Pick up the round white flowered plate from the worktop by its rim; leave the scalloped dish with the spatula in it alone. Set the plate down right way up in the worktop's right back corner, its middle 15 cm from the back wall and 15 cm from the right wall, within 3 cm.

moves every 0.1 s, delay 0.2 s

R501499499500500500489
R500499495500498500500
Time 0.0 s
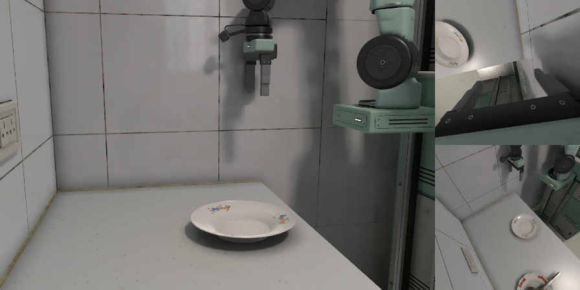C511 R526518514500600500480500598110e588403496

R497500489500496500478
R494502479501492500500
R492504469502488500489
R490510460505485499500
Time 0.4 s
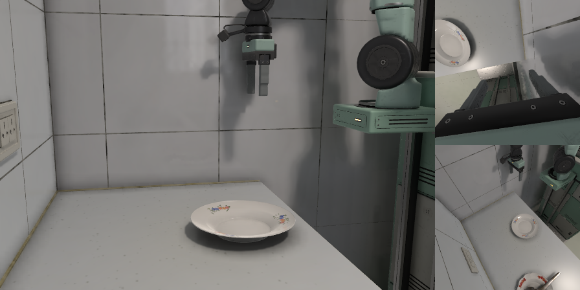C511 R525519510500600500475500597088e587404496

R487517455508484499489
R485524454511485499500
R485528455513486501489
R486531457516488502500
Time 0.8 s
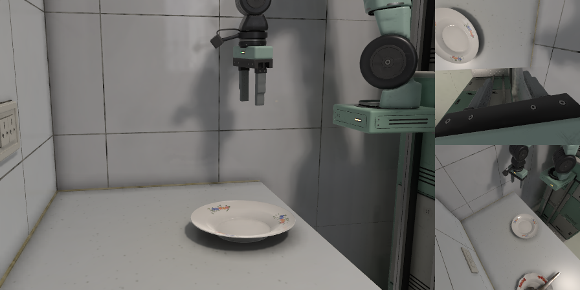C511 R520525493501599511455491589066e578405495

R487532458517490504489
R489532460517492505500
R490531461518493507489
R493529460518494509500
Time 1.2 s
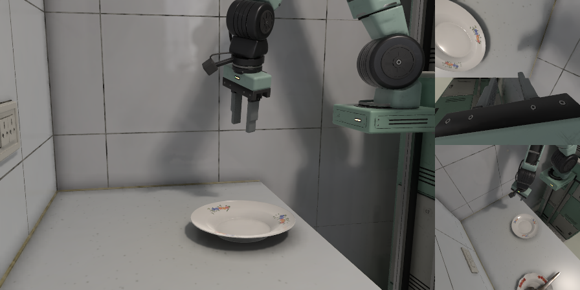C511 R514538477494594532443470577044e557412486

R496526459517495511493
R500524457516496512500
R504522456516496512500
R509521454515496513500e493540437
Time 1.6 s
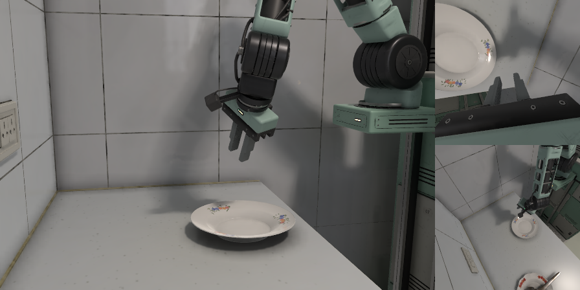C511 R512549460479582553444445562026e545425463

R514520452514496515500e501542436
R519517453512496515500
R525516453511495515500
R529514456509495514500
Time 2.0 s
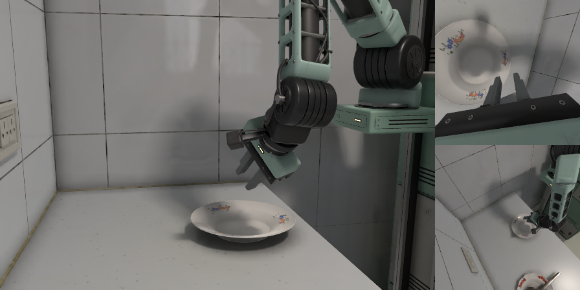C511 R517558441461564566453425546026e545442437

R532512458507495514500
R533510462506495513500
R532508468505496511500e528528468
R525506477503497508500e520521479
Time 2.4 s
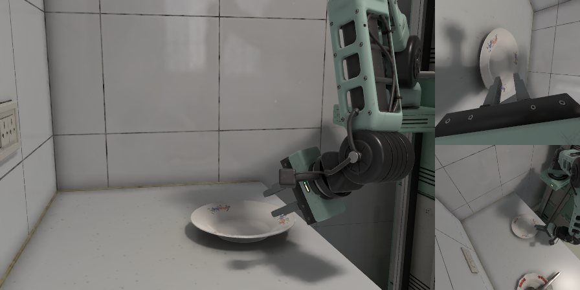C511 R529563424446548569467412534026e557456417

R518504485501497505500
R511502492501498503500
R506501496
hold
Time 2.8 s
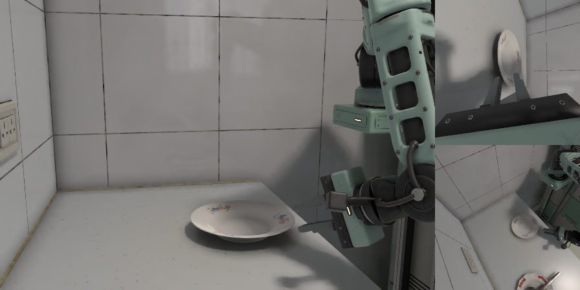C511 R537565417439541568473409530026e564463410

hold
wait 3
R500498501
hold
hold
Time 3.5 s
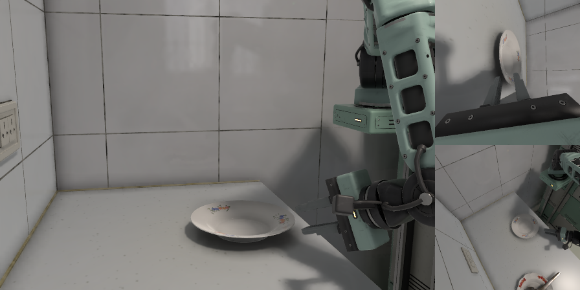C511 R537565417439540568473408530026e564463410

hold
R498505504
R494511509
R487517516
R482519521
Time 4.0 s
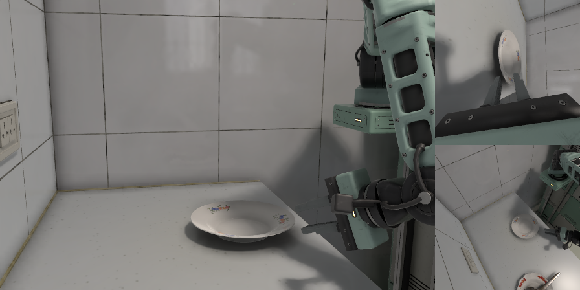C511 R537566418439540568473408530026e563464410

R478517526
R479512525
R482507521
R488505515
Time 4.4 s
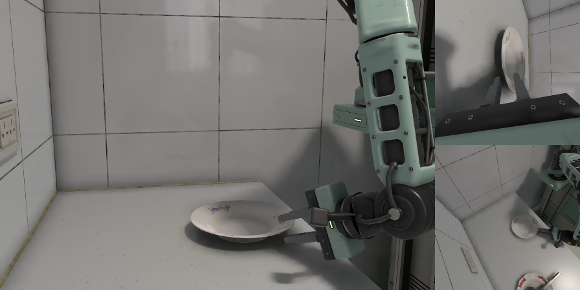C511 R529573426439540569473408530026e558468411

R494502508
hold
hold
R501499500500500500474
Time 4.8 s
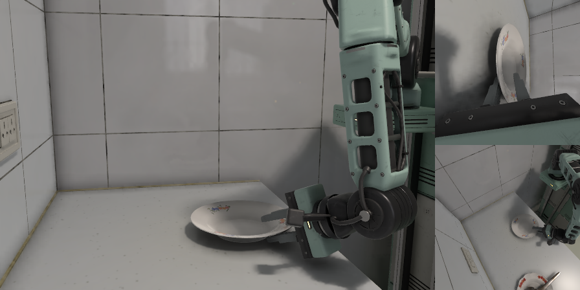C511 R524575432439540568473408530026e556469412

hold
hold
hold
hold
hold
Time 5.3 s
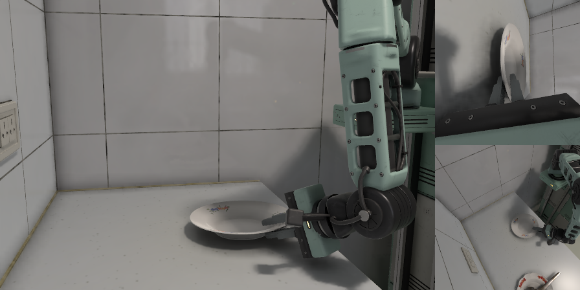C511 R524575432439541568473409530005e556468412

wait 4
R501498500
hold
hold
R501494500e498497502
R501488500
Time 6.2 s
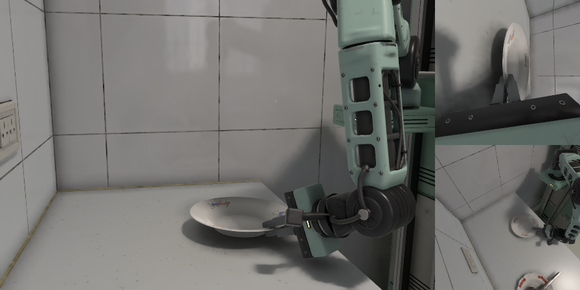C511 R524575432440541568473409531004e556468412

R500481500
R501476500
R501475500
R501479500
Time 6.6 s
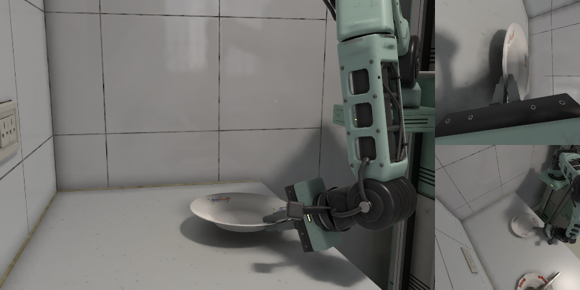C511 R524570431439541568472409531004e556463414

R500487500
hold
R501498501
hold
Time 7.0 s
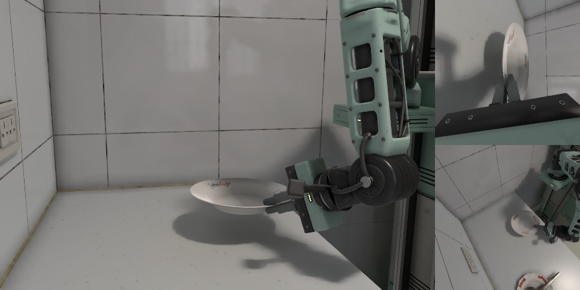C511 R524564431440541568473409531004e557458416

hold
R501498500501500501500
R499498500
R494499503
R486499507501501501500
R475499513501502501500
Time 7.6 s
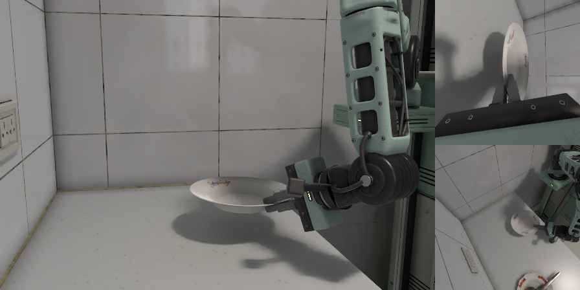C511 R524564432439541568473409530004e556458416

R465498517500503501500e479499514
R456498521500503501500
R450498524500503501500
R448498525501503501500
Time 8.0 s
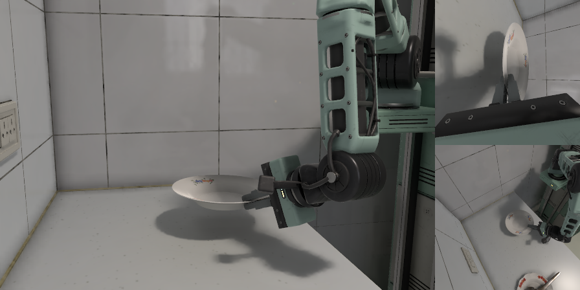C511 R510564438442541570474409532004e549458421

R448498525500504500500
R448498525500504500500
R447498525500503501500e473507522
R447499525501503501500e474509522
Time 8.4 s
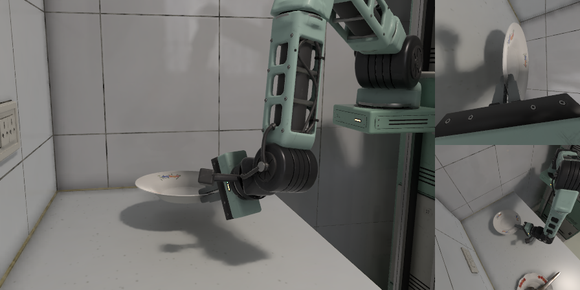C511 R489564448446542573475409533004e539459429

R448499525501504501500
R448500525501504501500
R449502524500503501500
R453509522500503501500
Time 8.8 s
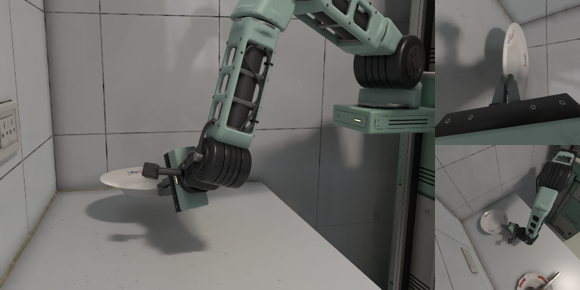C511 R467564458449542576477409535004e529464437

R460515518
R473520512501501500500
R485521507
R495518502
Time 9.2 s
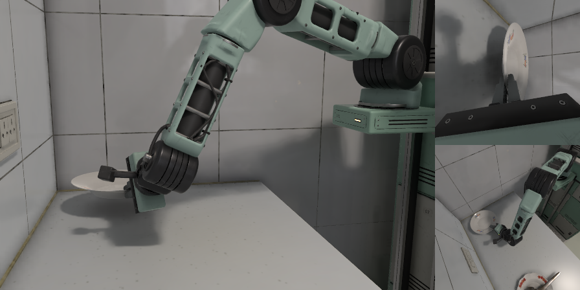C511 R451570466452542577478409536004e521474442

R499512500
hold
hold
hold
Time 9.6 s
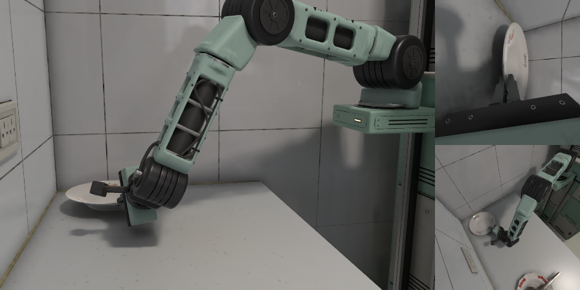C511 R449576466452542577478409536004e519480442

R501499500500501500515
hold
hold
hold
hold
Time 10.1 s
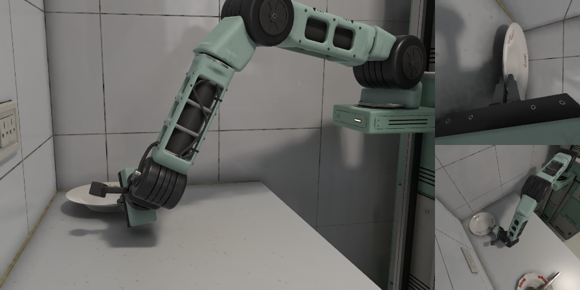C511 R449576466453543577477410537009e519480443

hold
R502499499
R504498496498500499500
R506496492496500498500
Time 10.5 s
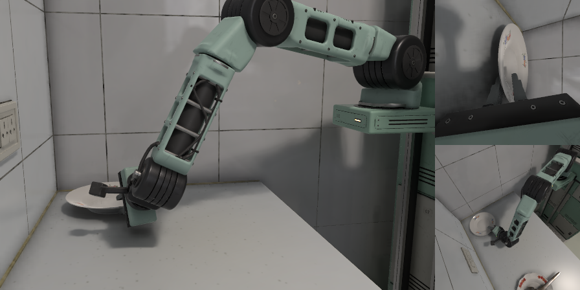C511 R449576466453542577478409536019e519480442

R508493487494500497500e501483506
R510491484492500495526
R513487481489500493500
R514482479488500493540
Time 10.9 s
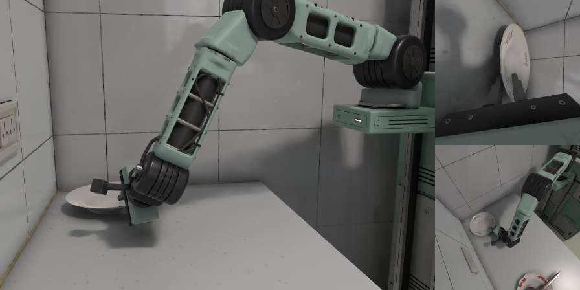C511 R451574462454548575475412541019e520474444

R512474482486500492540
R509468486486500491540
R505468492487500492540
R504473495489500494540
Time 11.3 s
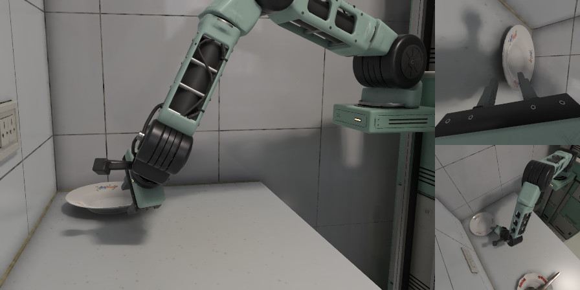C511 R456566455460565564466424556067e522459451

R503480498492500495514
R502486499495500497500
R501492499
R501496500499500499500
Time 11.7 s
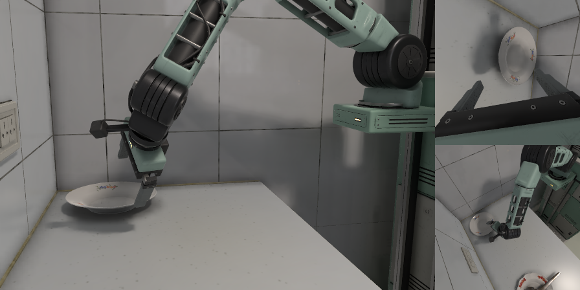C511 R457557453466577555460436565110e524450458

hold
R501499500500500500500
hold
hold
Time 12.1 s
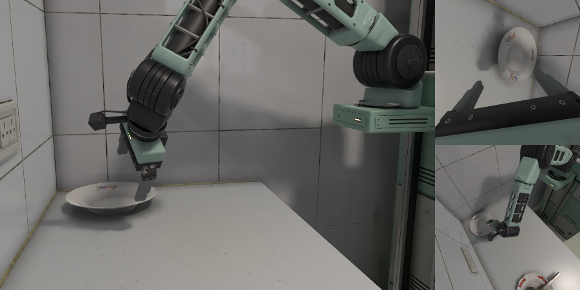C511 R457555453467578553459437566110e524449459

hold
hold
hold
hold
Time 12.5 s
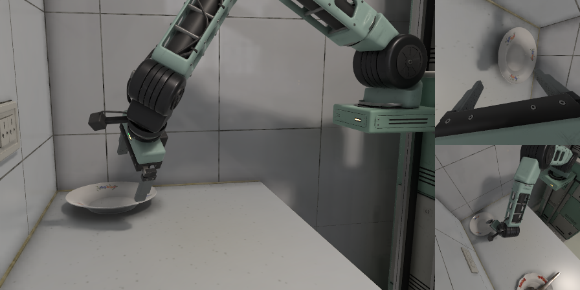C511 R457556453467578554459437566110e524449459

hold
hold
hold
hold
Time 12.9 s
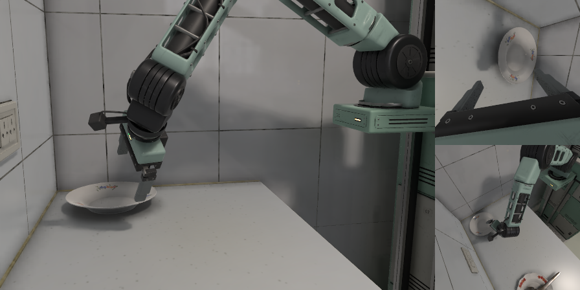C511 R457556453467578554459437566110e524449459

done
